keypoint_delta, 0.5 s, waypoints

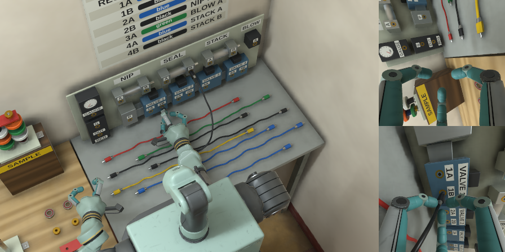R -97 1688 1054, -37 13 92, 53 -79 33, 18, tips 0 -17 132, 14 8 133, -15 8 132. L -346 1622 720, -19 42 88, 43 85 -31, 41, tips 0 29 132, 25 -14 133, -25 -14 133. Base. Camera 1761, -1 86 51, 100 1 0

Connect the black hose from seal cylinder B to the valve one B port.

R506510511481475494476482491t500501500i500500500m501500500 L500500500502504499498496502t500501500i501500500m500500500 B500500500
